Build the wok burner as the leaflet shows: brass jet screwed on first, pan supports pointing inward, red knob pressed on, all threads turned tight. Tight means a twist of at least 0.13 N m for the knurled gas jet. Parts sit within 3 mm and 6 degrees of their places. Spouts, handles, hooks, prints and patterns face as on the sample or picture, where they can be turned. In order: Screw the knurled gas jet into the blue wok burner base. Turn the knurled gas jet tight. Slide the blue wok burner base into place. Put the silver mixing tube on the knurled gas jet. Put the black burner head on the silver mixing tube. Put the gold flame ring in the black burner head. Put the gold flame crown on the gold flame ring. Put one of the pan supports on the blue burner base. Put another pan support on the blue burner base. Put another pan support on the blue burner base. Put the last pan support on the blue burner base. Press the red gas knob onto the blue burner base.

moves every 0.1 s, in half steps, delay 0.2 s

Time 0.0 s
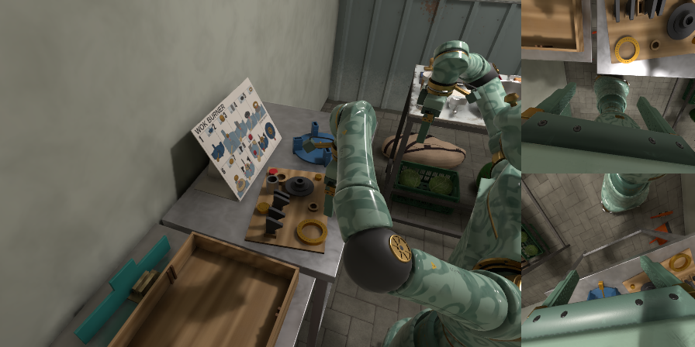C540 R621633454500600500445500416110e673608494 L545638389500600500554500584110e542596318

hold
B501500501
B504501502
R500500500 L500500500 B507503504
B510505507
B514506509
B517507511
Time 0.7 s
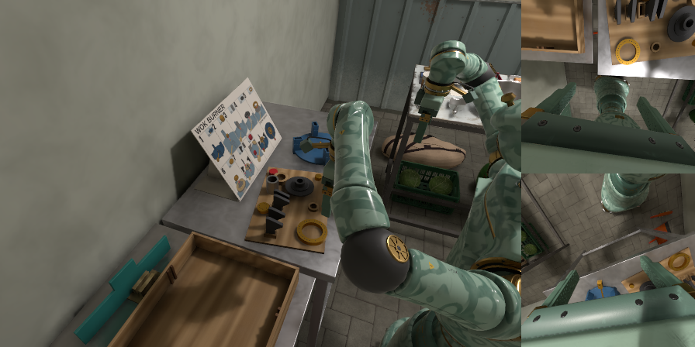C540 R618633455500600500446500416110e671608495 L543638389500600500553500585110e540596318

B520508512
B522509514
B523510515
B524511516
B526511517
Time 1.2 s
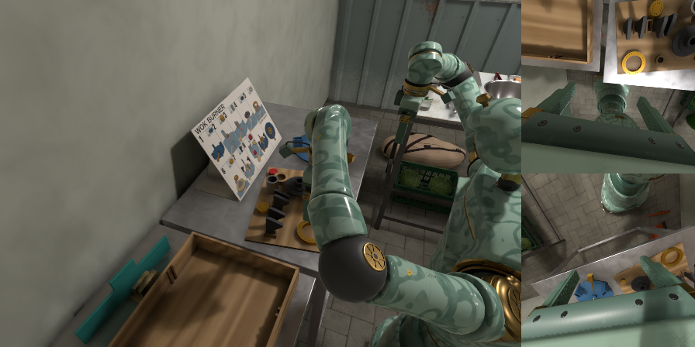C540 R605633455500600500449500414110e655608497 L532638386500600500549500587110e532596315

B526511517
B526511516
B525510516
B524510515
B522509514
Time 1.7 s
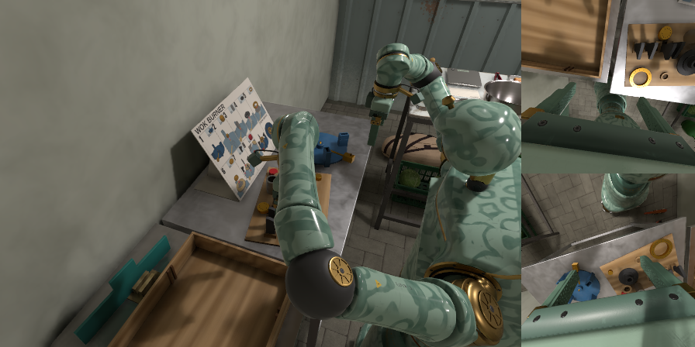C540 R582633453500600500455500411110e632608498 L514638379500600500544500590110e520596309

B520508513
L503498499 B517507511
R503498499 B514506509
B511505507
B508503505
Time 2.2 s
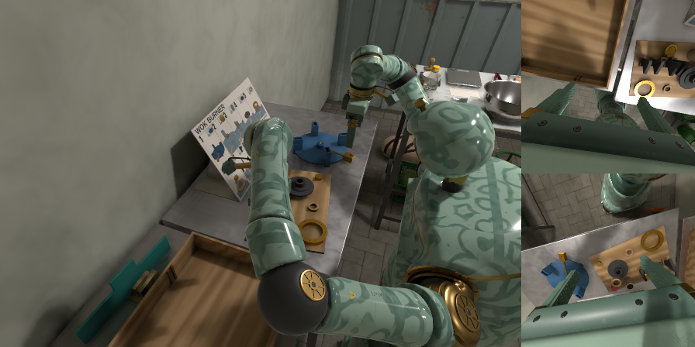C540 R566633451500600500460500409110e612608499 L502638374500600500539500592110e511596304

B504502503
hold
hold
hold
hold
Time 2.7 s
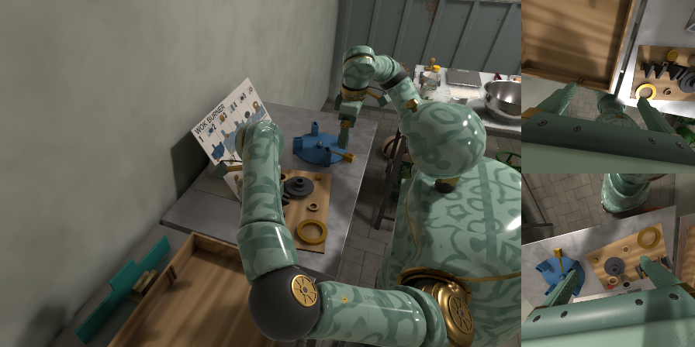C540 R562633450500600500461500408110e606608499 L499638373500600500538500593110e508596302

hold
hold
hold
R497508510500506500500 L488498489499494502500
R491518520500512500490e518504505 L475496479500486504500
R486530529500518500500 L465494472501480507500
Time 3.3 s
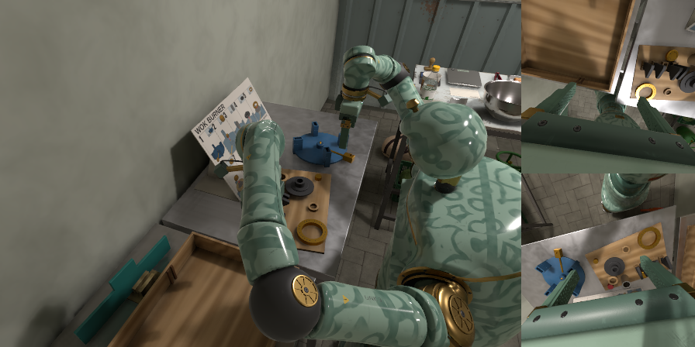C540 R562633450500600500461500408110e606608499 L499638373500600500538500593110e508596302

R484536537500524500479 L459492466500478509500
R484540542500526500500 L454490464497474510500
R483540543502526501478 L451490460497472510500
R482540542502526501500 L449490456498472512500
R483540541501526503485 L447488451498470512500
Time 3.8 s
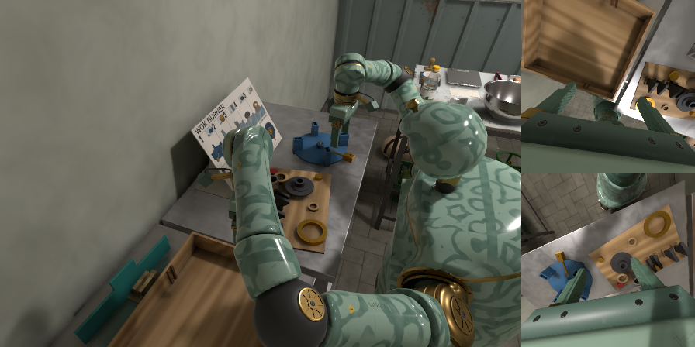C540 R559642459501600499445500416079e610613501 L490636365494600499520502598110e510596297

R483540541499526502500 L445488447498468512500
R483542541500526500500 L445488447498468512500
R483544539502526501500 L445488447498468512500
R484544537502526501500 L445486445498468512500
R486546534500528500500 L448486445498468512500
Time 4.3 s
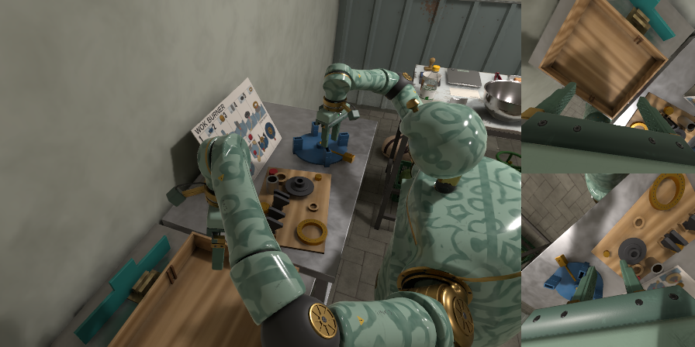C540 R554652469500600499428500430042e614620503 L477634353485599494495505600110e512595291

R488548530500526500500 L453486445498470512500
R491542520502520501500 L453486447499470511500
R496532512502514501500 L457486449497472510500e499506493
R498518504499508502500 L462488452497474510500
R500506500 L467488457497476510500
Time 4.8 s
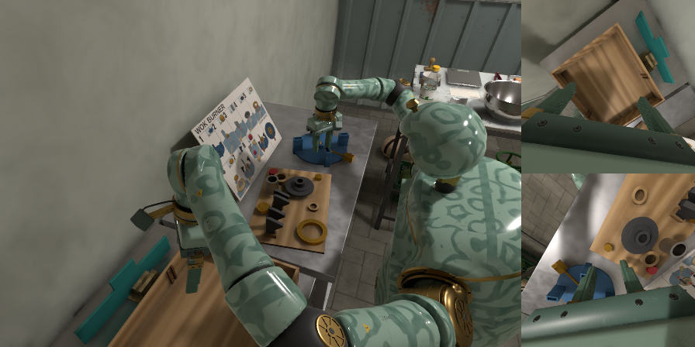C540 R550666478500600500413500451042e615626505 L461630337477596487463504593110e514595288

R501500498500500500500 L471488461498480508500
L476490469499484506500
L487494482500490504500
L497498494
hold
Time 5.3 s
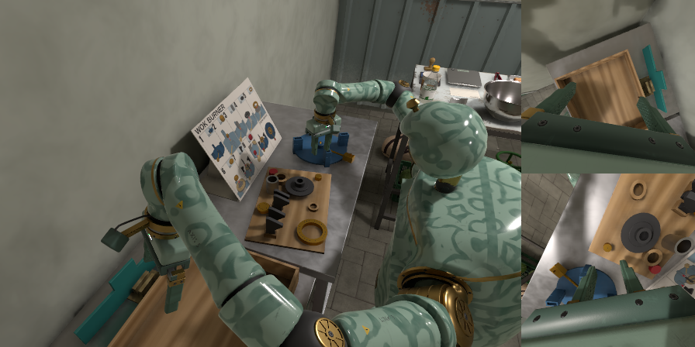C540 R550668479500600500411500454042e615627505 L453628327474595480445503584110e514596287

hold
hold
hold
R503498499
hold
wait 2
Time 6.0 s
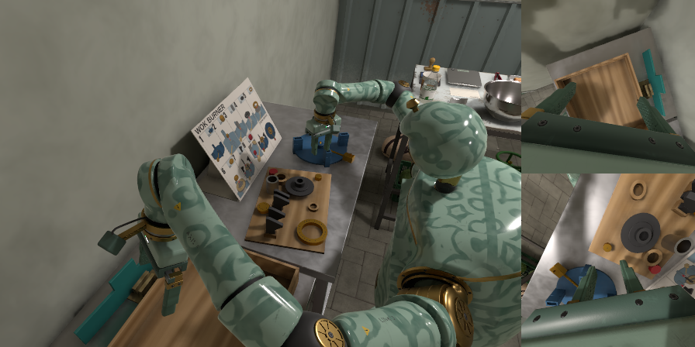C540 R550668479500600500411500454042e615627505 L452627326474594479443502582110e514596287

R501514498500492500500
R503528499500482500500
R503542499500474500500
R503550499500470500500
R504556497502466501500
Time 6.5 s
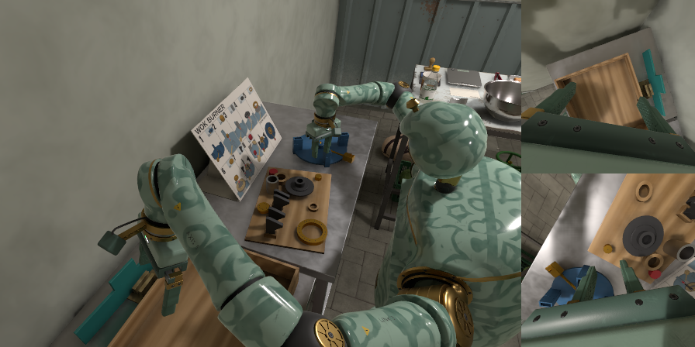C540 R550671479500600500414500448042e616628505 L452627326474594479443502582110e514596287

R504556497502466501500
R503554499500466500500
R503554499500466500500
R501546498499472502500
R501536498499482502500
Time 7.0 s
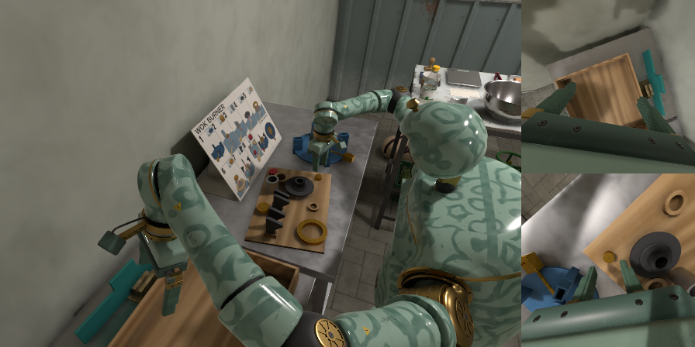C540 R551687478500600500436500423042e617633505 L452627326474594479443502582110e514596287

R501520498500490500500
hold
R500500500
hold
hold
hold
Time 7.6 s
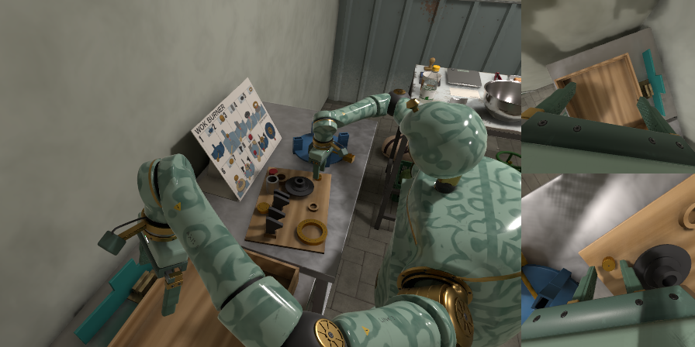C540 R551694478500600500446500416042e617636506 L452627326474594479443502582110e514596287

R501508498
R499516497
R498522499
R500522500
R503516499
R503508499
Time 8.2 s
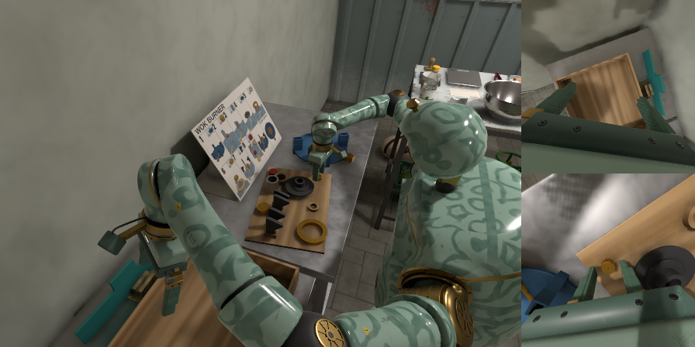C540 R550697478500600500446500416042e617637506 L452627326474594479443502582110e514596287

R500504500
hold
hold
R500498500500500500460
R500498500500500500460
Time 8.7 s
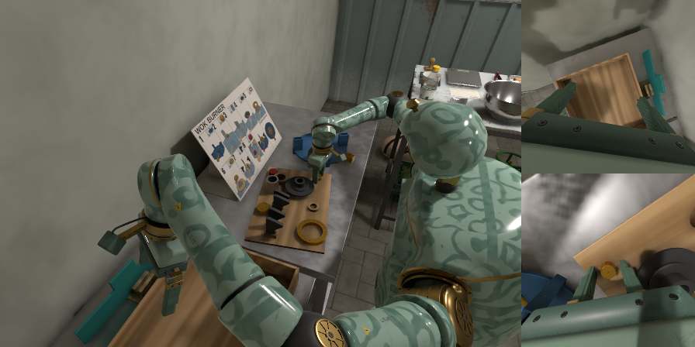C540 R551700478500600500446500416042e617638506 L452627326474594479443502582110e514596287

R503500499500500500470
R503500499
hold
R500500500
hold
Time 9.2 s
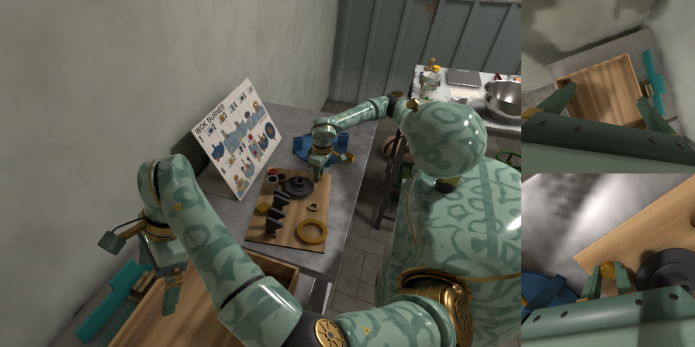C540 R551700478500600500446500416024e617638506 L452627326474594479443502582110e514596287

hold
R500492500500502500500
R502482501500504500500
R503466504500508500500
R504454509500512500500
R505442525500518500500
R507436545500524500500
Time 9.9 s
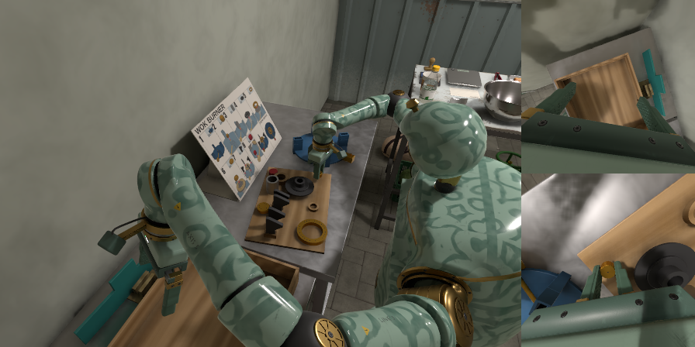C540 R551695479500600500442500418024e617637506 L452627326474594479443502582110e514596287

R513442568500528500500
R516454584500528500500
R517470594500530500500
R519482599502530501500
R518490601502530501500
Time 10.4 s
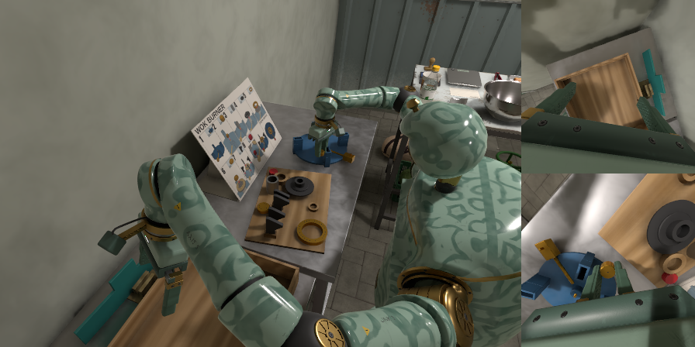C540 R554681495500600499425499434024e624633505 L452627326474594479443502582110e514596287

R518498601503530499500
R516506593501526498500
R514512578501522498500
R511520556502518501500
R506526535502514501500
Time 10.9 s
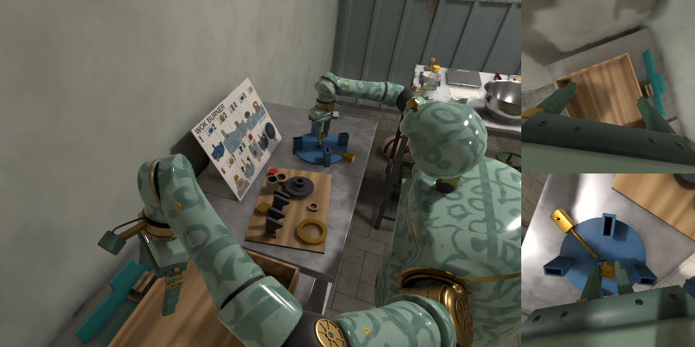C540 R558680521500600499410500456024e628633505 L452627326474594479443502582110e514596286

R503522515
R501516503
R500508500502500501500
R501504498
hold
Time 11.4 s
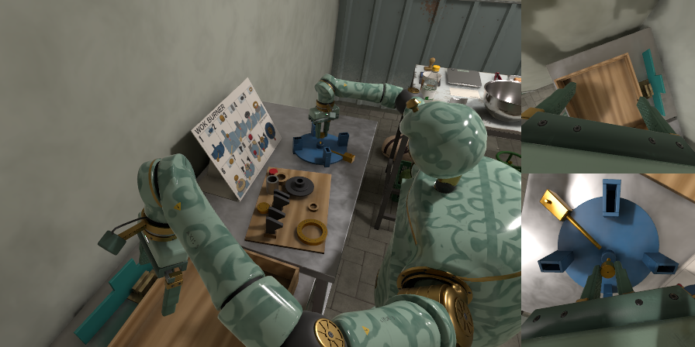C540 R559685527500600500407500463024e628635505 L452627326474594479443502582110e514596287

hold
hold
R499504497
R498510495
R499512497
R501512498
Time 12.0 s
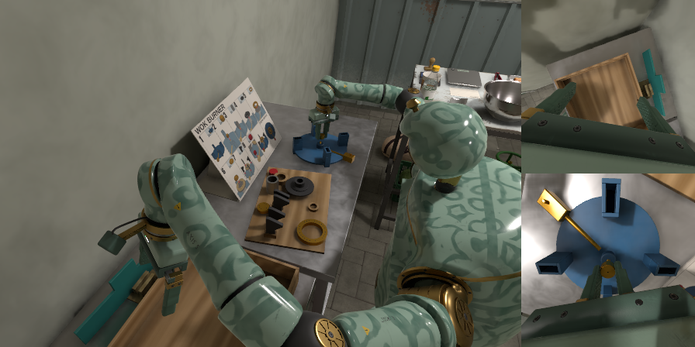C540 R559687527500600500407500463024e628635505 L452627326474594479443502582110e514596287

R501512498
R500512500
R502510501
R500510500
R501510498
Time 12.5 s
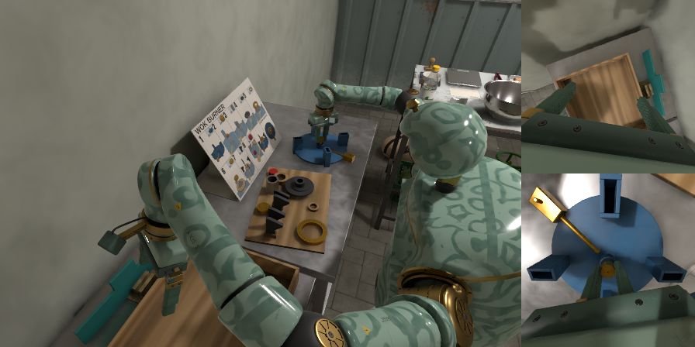C540 R559690527500600500407500463024e628636505 L452627326474594479443502582110e514596287

R501508498
R501504498
hold
hold
R501504498500532500504
R501504498500566500500
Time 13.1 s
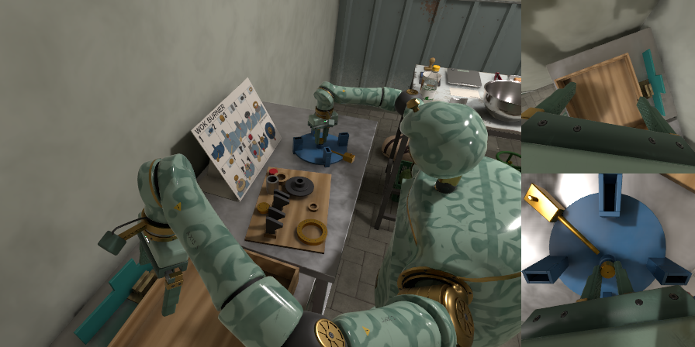C540 R559692527500600500407500463024e628636505 L452627326474594479443502582110e514596287

R501504498497590501500
R501504498497604501500
R501504498497612501500e502496501
R500504500497612501500
R500504500499612502500
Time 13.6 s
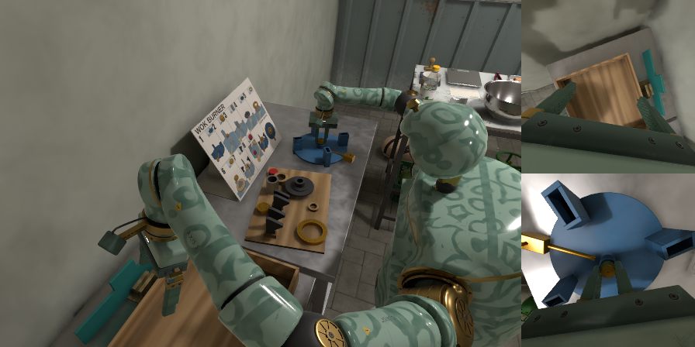C540 R559692527500600500403500523024e628637505 L452627326474594479443502582110e514596287

R500504500500614500500
R500504500497614501500
R500504500499614502500
R500504500498614499500
R500504500497612501500
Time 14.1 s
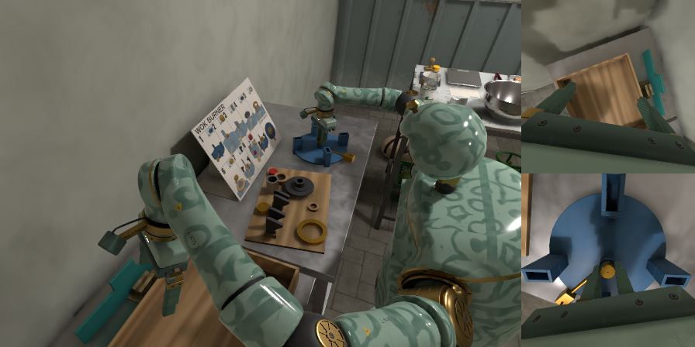C540 R559692526500600500470500595024e628637505 L452627325474594479443502582110e514596287

R499504502499612502500
R499504502497614501500
R501504503497614501500
R501504503499614502500
R501504503499614502500
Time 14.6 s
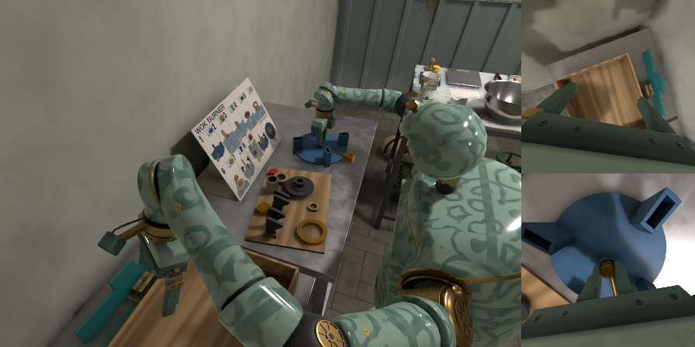C540 R559692526500600500567499574024e628638505 L452627325474594479443502582110e514596287

R501504503499614502500
R501504503499614502500e503498499
R502502501499614502500
R502502501499614502500
R504502502499614502500
